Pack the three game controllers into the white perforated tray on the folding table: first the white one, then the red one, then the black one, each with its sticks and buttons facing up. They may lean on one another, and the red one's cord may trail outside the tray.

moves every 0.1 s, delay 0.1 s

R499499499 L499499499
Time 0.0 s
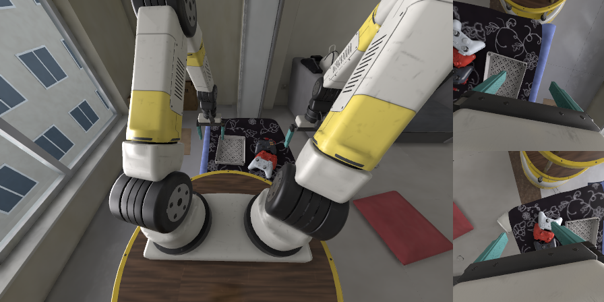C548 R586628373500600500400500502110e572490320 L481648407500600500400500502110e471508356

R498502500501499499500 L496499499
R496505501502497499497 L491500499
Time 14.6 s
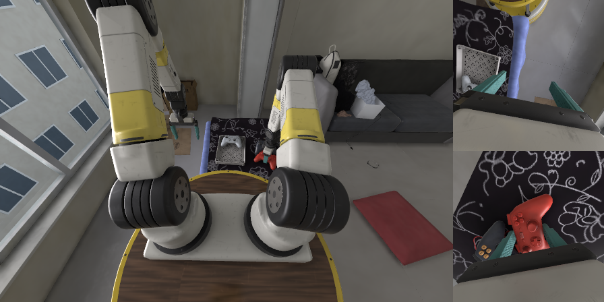C548 R571700413509598515449517416068e556549377 L446648407500600500400500502110e449508355

R500499500500500500490
hold
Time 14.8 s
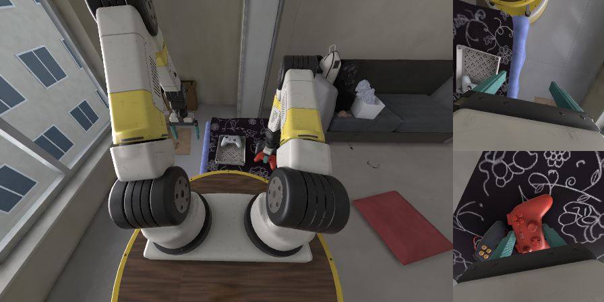C548 R571700413509599514449517416068e557549377 L446648407500600500400500502110e449508355

hold
hold
hold
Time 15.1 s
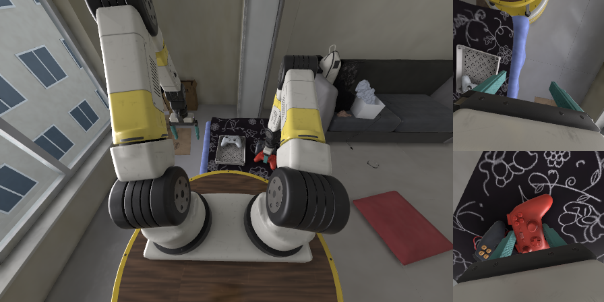C548 R571700413509599514449517416068e557549377 L446648407500600500400500502110e449508355

hold
R500494497501500500500
R500487495502500500500
R500477491503501499500
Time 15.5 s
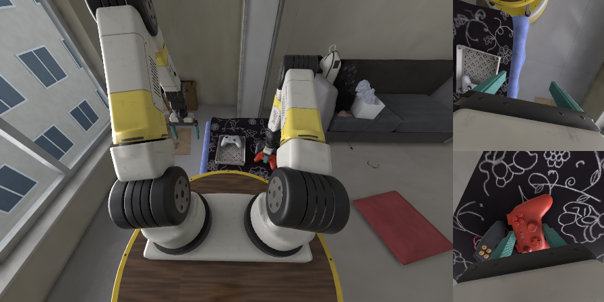C548 R571699413509598515449517416068e556548377 L446648407500600500400500502110e449508355

R502470487504502498500
R506469481503504498500
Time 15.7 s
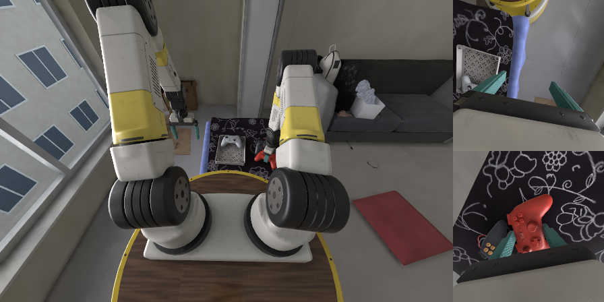C548 R571695411510598517449520417068e553543376 L446648407500600500400500502110e449508355

R511473476502506498500
R519482472502508498500
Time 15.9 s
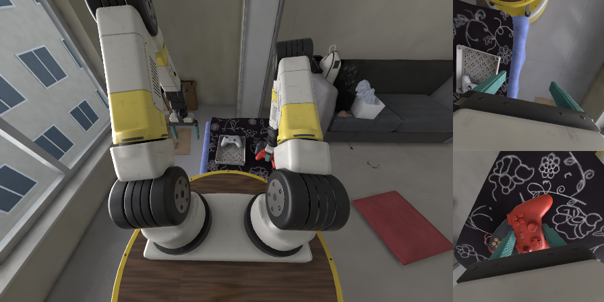C548 R572688408512597520447523419068e548537374 L446648407500600500400500502110e449508355

R525491469501509498500
R528497467501510499500
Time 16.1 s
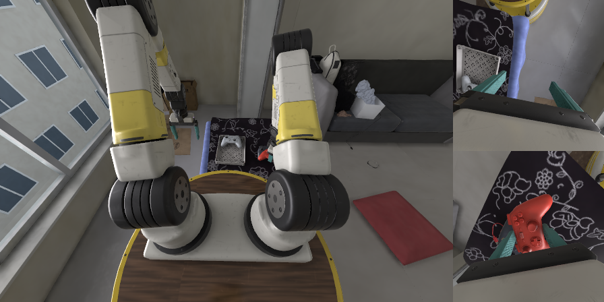C548 R576684402514597520442525422068e546533372 L446648407500600500400500502110e449508355

R526499468501511499500
R515499475501513498500
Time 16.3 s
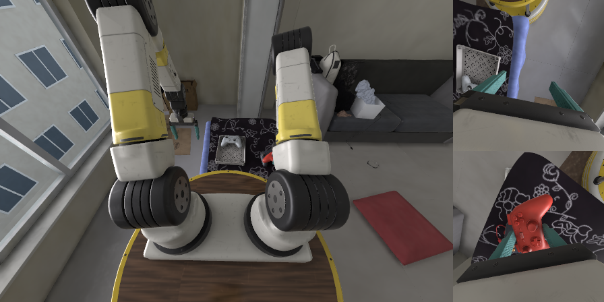C548 R582683395516597520437526427068e546533372 L446648407500600500400500502110e449508355

R500499485501515498500
R480500498501516498500
